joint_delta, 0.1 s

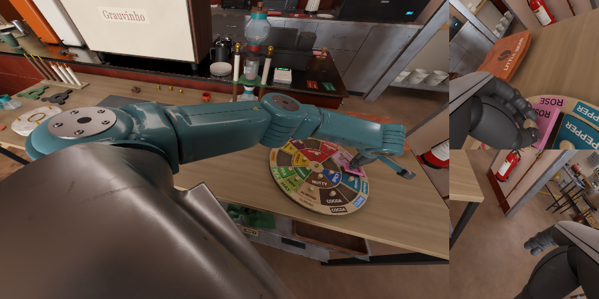R joints -6 49 49 139 55 -108 27, 328 -460 202, 0 0 -100, 94 -34 0, 96, tips 15 -12 123, 21 106 124, 4 106 125. L joints 84 -5 -93 40 51 -56 60, 669 -2 59, 0 0 -100, -100 -3 0, 7, tips 15 -35 124, 24 -57 125, 6 -57 125. Torso joints 316. Base. Head 52 52. Camera 112 59 525, 39 49 -78, 78 -62 0

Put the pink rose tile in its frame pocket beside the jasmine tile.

Rt500500500 L498494499492496498509493t501494498i499503499m500502499
